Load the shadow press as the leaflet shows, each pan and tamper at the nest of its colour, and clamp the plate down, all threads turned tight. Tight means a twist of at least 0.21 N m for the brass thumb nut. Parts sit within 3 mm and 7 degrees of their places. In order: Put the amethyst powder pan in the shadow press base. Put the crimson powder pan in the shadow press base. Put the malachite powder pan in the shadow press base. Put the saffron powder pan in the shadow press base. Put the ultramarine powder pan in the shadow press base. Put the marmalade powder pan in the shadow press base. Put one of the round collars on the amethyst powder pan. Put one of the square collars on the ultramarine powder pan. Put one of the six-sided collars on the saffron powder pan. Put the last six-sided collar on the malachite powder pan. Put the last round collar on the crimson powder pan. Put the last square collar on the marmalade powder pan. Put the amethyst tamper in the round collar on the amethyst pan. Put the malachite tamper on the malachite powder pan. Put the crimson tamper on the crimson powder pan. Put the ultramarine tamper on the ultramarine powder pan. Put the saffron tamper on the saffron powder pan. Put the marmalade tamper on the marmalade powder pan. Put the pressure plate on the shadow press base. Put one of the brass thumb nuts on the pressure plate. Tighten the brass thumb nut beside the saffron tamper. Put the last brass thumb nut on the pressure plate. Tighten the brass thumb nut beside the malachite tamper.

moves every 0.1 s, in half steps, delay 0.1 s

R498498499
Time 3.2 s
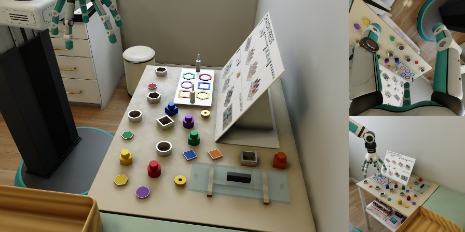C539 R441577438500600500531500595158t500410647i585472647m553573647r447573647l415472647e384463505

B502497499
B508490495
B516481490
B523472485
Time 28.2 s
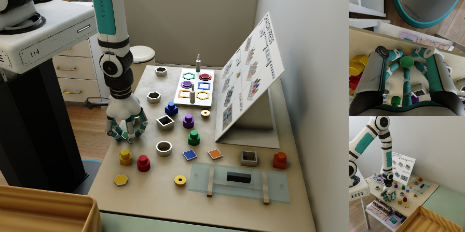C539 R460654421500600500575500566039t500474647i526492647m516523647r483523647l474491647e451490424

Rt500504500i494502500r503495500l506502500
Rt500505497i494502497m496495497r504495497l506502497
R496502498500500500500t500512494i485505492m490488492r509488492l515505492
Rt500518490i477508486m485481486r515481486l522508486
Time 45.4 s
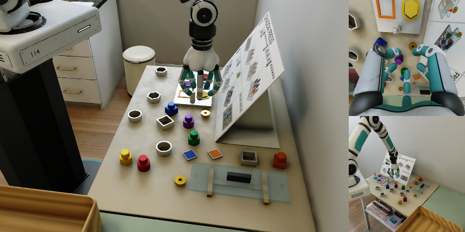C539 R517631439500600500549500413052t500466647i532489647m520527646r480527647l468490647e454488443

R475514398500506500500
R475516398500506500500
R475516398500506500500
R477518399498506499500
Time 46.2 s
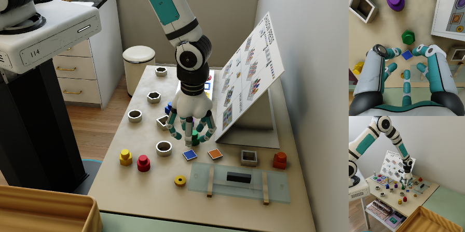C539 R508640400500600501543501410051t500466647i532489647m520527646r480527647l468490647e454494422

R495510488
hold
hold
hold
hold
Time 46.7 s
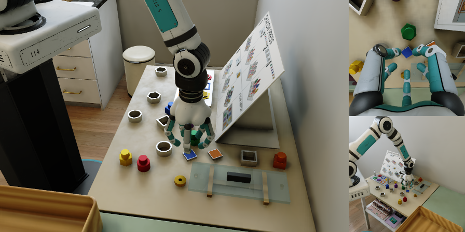C539 R508642398500600500543500410051t500466647i532489647m520527646r480527647l468490647e454495421

R498516499
R498534499
R498538499
R500534500
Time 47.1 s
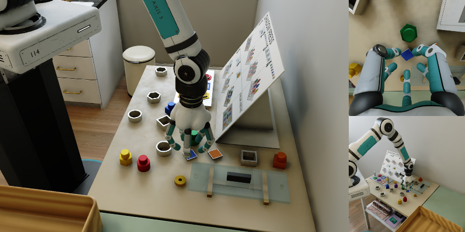C539 R508648398500600500543500410051t500466647i532489647m520527646r480527647l468490647e457499419

R497528501
R496522500
R498516499
R498512499
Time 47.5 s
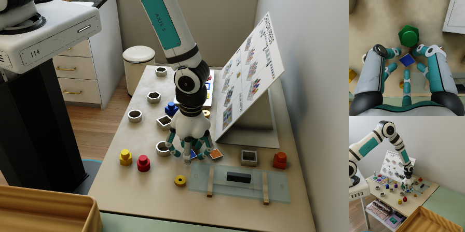C539 R508653398500600500543500410051t500466647i532489647m520527646r480527647l468490647e459502419

R497506501
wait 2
Rt500505500i497501500m498497500r502497500l504501500
Rt500508500i493503500m496495500r504494500l507502500
Rt500511500i490504500m494492500r506491500l510503500
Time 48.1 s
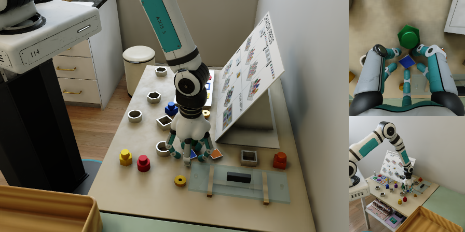C539 R508654398500600500543500410051t500467647i532489647m520527646r480527647l468490647e460504418

Rt500512500i489504500m493491500r507490500l511503500
Rt500506500i495502500m494492500r503495500l506501500
Rt500501500i495502500m500499500r500499500l506502500
Rt500507497i494502497m497494497r505493496l506502497
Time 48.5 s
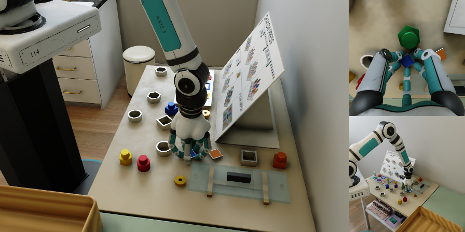C539 R508654399500600500543500410033t500476648i523493648m514521648r485520648l478493648e460504418

Rt500513493i485505491m492487491r510486491l515505491
Rt500519490i477507486m487480487r515479486l522507486
Rt500520489i476507485m487479486r513479486l523507485
R498496499i478505487m492482489r508481489l522505487
R497492501t500514493i481505489m493484490r507483490l519505489
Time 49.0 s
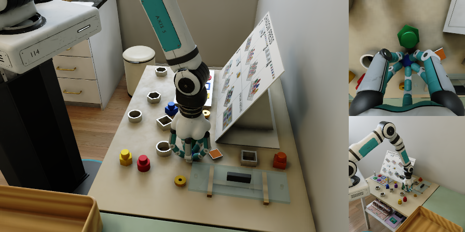C539 R508653398500600500543500410020t500482645i519495645m507517644r493516644l481495645e460503419

R497478501t500514492i480505488m493484490r507483489l520505488
R498460504500502500500
R500450513500504500500
R502444526500508500500
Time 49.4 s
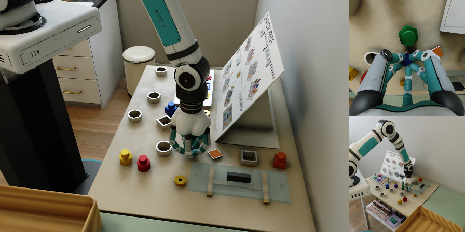C539 R509648399500600500542500409019t500481646i519495645m507516644r494516644l481495645e457498421

R506444544502510501500
R512448566502512501500
R514458583500514500500
R516466593501518498500
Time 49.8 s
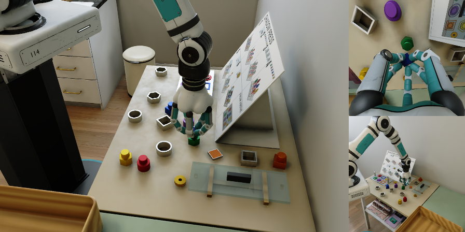C539 R511636411500600500534500406020t500481646i519495645m507516644r494516644l481495645e453490430

R517474600503518499500
R516480602504518502500
R518482601502520501500
R518482601503520499500
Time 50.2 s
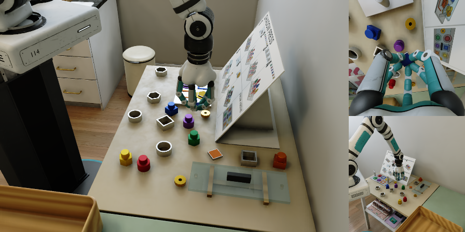C539 R515631434500600501520501402020t500481646i519495645m507516644r494516644l481495645e453488442

R517482603503520499500
R516482602503520499500
R517486603503520499500
R518488601503520499500
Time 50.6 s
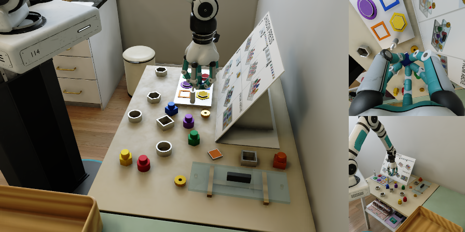C539 R520628457500600502505502400020t500480646i519495645m507516643r494516644l481495645e453488453

R518498598503518499500
R515510594502516501500
R513530582502514501500
R510552562503512499500
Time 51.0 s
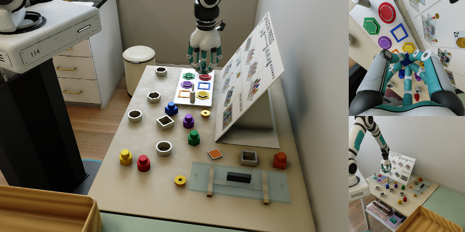C539 R524629479500600502491502400020t500480646i519495645m507516643r494516644l481495645e456493463

R506564540503508499500
R502564517503506499500
R498554504
R496538500
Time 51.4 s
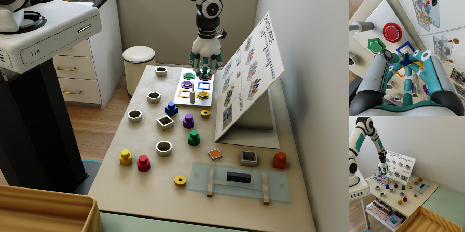C539 R526642486500600503485503401020t500480646i519495645m507516643r494516644l481495645e462501467

R498520499
R498506499
R498500499
hold
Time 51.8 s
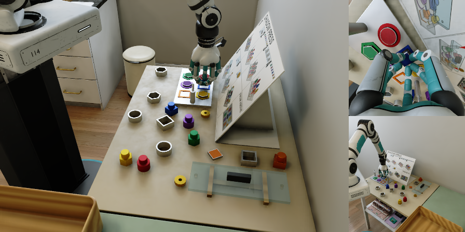C539 R525648486500600504485504401020t500480646i519495645m507516643r494516644l481495645e464505467

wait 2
R498504499
R498510499
R498510499
R498506499
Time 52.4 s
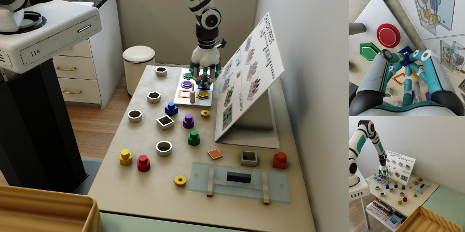C539 R526649486500600504485504401020t500480646i519495645m507516643r494516644l481495645e465506468

R498506499
R498506499
hold
hold
